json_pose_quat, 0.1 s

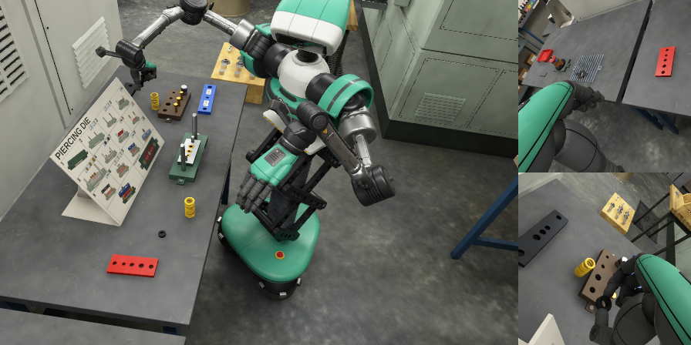R 462 -387 1062, 0 0 -100, -69 -73 0, 7, tips 18 30 107, 18 61 109, 6 44 71, -10 40 63, -22 40 57. L 500 339 1189, 0 0 -100, -100 0 0, 96, tips 15 12 123, 21 -106 124, 4 -106 125, -13 -107 122, -28 -104 102. Base. Camera 930 758 1849, -50 -50 -70, -78 62 11
{"right": {"position": [0.462, -0.387, 1.062], "rotation": [0.001, 0.929, -0.370, 0.001], "gripper": 0.007, "thumb": [0.018, 0.030, 0.107], "index": [0.018, 0.061, 0.109], "middle": [0.006, 0.044, 0.071], "ring": [-0.010, 0.040, 0.063], "little": [-0.022, 0.040, 0.057]}, "left": {"position": [0.500, 0.339, 1.189], "rotation": [0.002, 0.708, -0.707, 0.001], "gripper": 0.096, "thumb": [0.015, 0.012, 0.123], "index": [0.021, -0.106, 0.124], "middle": [0.004, -0.106, 0.125], "ring": [-0.013, -0.107, 0.122], "little": [-0.028, -0.104, 0.102]}, "base": [0.000, 0.000, 0.000]}

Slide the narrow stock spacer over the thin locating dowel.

{"right": {"position": [0.458, -0.353, 1.075], "rotation": [0.000, 0.955, -0.296, -0.004], "gripper": 0.006, "thumb": [0.017, 0.031, 0.106], "index": [0.018, 0.059, 0.108], "ring": [-0.010, 0.040, 0.064], "little": [-0.021, 0.039, 0.057]}}
